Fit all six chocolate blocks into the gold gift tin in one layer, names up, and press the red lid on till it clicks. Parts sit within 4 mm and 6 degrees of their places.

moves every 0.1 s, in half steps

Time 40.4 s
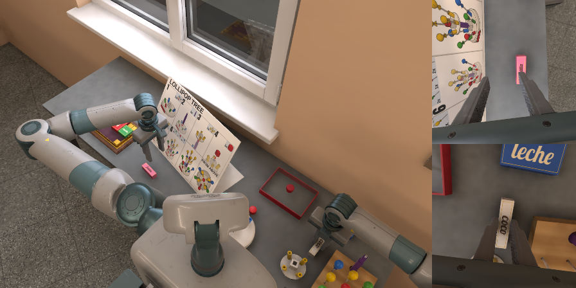C553 R598799364500600500574500433023e654728299 L450782446500600500435500424054e372715411

R500500498500500500512
hold
hold
R502496498
R502480498
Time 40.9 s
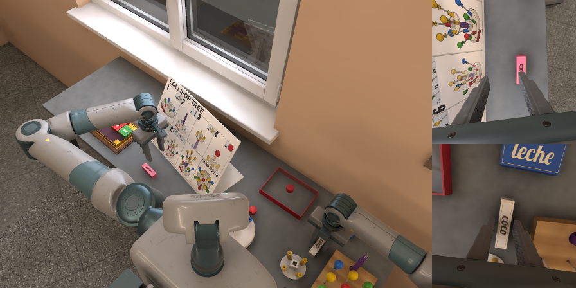C553 R598799364500600500574500433033e654728300 L450782446500600500435500424054e372715411

R502464498500504500500
R499456504500518500500
R496456511500536500500
R493462526500556500500
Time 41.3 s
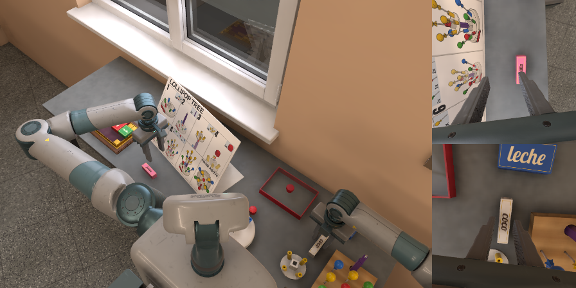C553 R598793364500600500568500426033e654725301 L450782446500600500435500424054e372715411

R491466538500568500540
R491470549500576500540
R494476550500578502540e487492546
R506486538502578500540
